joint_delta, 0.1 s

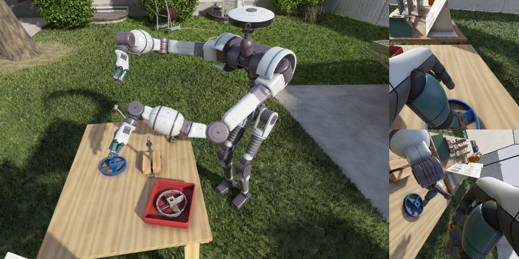R joints 102 66 -62 103 93 -56 -49, 779 -328 1242, 57 -9 -82, 28 96 9, 5, tips 24 39 133, 28 72 136, 9 56 78. L joints 76 -3 -49 68 -12 -89 116, 948 -105 987, 56 -23 -79, -45 -89 -6, 34, tips 21 -21 153, 22 -95 154, 9 -55 93. Torso joints 491. Base. Camera 1174 859 1786, -51 -63 -59, -78 62 1

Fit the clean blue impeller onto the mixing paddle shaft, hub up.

R500501500501501500500495t501509496i501491495m500500500 L519485444432522482636499t500500500i500500500m500500501 B500500500
